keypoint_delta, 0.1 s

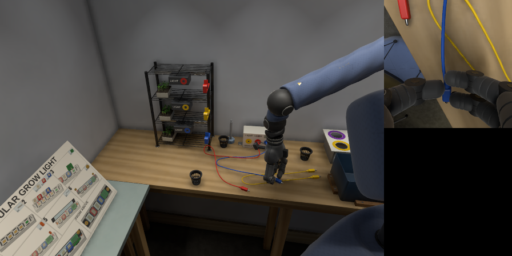R 299 758 752, 10 99 -8, 60 1 80, 2, tips 0 -16 159, 15 5 161, -15 13 160. Base. Camera 820, -3 55 84, 100 5 0

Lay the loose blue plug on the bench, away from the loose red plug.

R537507488506500502499500496t500516490i500486492m500487493 B500500500
